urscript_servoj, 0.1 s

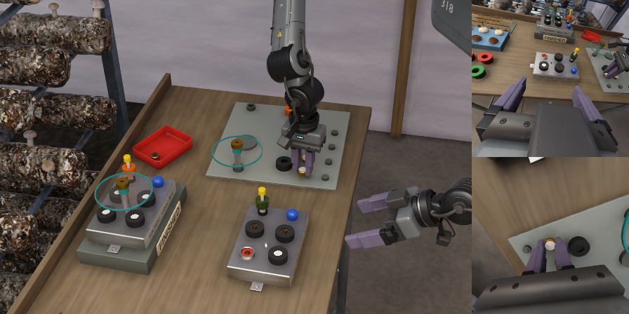R joints 58 63 -119 111 -37 -31 -102, 243 -331 36, 0 0 -100, 73 -68 0, 21. L joints 23 41 -109 120 52 -30 21, 277 11 162, 66 -56 -50, -64 -77 0, 94. Torso joints 637. Base. Camera 798 893 1111, -24 -75 -61, -94 33 -5
servoj([1.0042, 1.0996, -2.0706, 1.9305, -0.6401, -0.5488, -1.7716]) # right
rq_move(198) # right
servoj([0.3971, 0.7220, -1.8974, 2.0900, 0.9081, -0.5248, 0.3734]) # left
rq_move(0) # left
set_torso([0.637])
set_base([0.000, 0.000, 0.0000])

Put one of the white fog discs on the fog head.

servoj([1.0588, 1.0976, -2.0406, 1.9994, -0.7559, -0.5534, -1.7222]) # right
rq_move(255) # right
set_base([0.000, 0.000, -0.0002])
